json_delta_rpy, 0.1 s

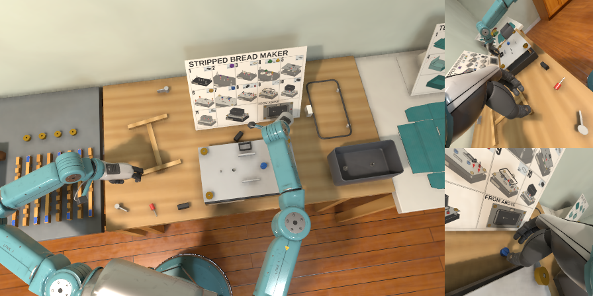R 758 -214 64, -1 0 -100, 92 -38 -1, 34, tips 15 22 124, 24 71 125, 6 71 125. L 420 242 143, 0 0 -100, -49 87 0, 35, tips 15 -22 124, 24 -72 125, 6 -72 125. Base. Camera 268 -124 1195, 31 8 -95, 26 -97 0

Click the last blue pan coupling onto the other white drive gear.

{}
